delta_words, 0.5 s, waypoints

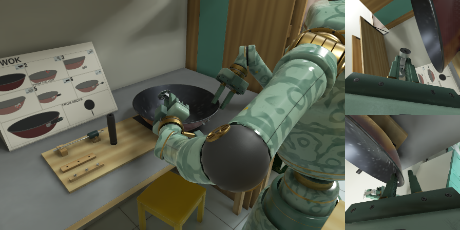R 174 438 845, -52 72 -46, 83 56 -6, 28. L -6 360 717, -3 -12 99, -62 78 8, 14. Base. Camera 537, 0 50 87, 100 -1 0

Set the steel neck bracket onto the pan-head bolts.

R right 14 up 36 away 3 ccw 5 tipleft 1 open 20 L right 100 down 1 near 45 tipaway 22 cw 10 tipright 38 close 13 B500500500
